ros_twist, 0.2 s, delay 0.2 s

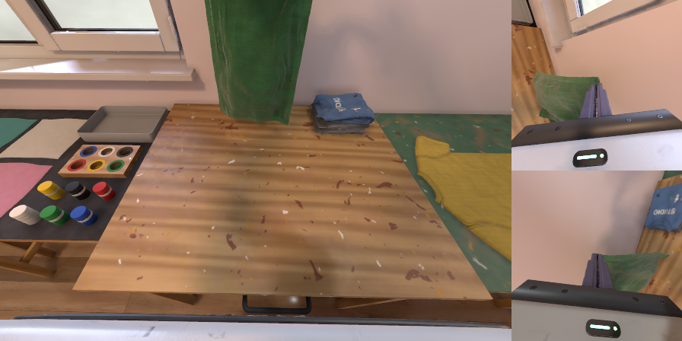R 729 -132 1343, 85 -1 -53, -53 1 -85, 3. L 730 118 1343, 85 -1 -53, 53 -1 85, 4. Base. Camera 147 1 1304, 63 1 -77, 1 -100 0

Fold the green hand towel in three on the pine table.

right_twist: {linear: {x: 0.000, y: 0.000, z: 0.000}, angular: {x: 0.00, y: 0.00, z: 0.00}}
right_gripper: {position: 0.001}
left_twist: {linear: {x: 0.000, y: 0.000, z: 0.000}, angular: {x: 0.00, y: 0.00, z: 0.00}}
left_gripper: {position: 0.006}
cmd_vel: {linear: {x: 0.000, y: 0.000}, angular: {z: 0.00}}
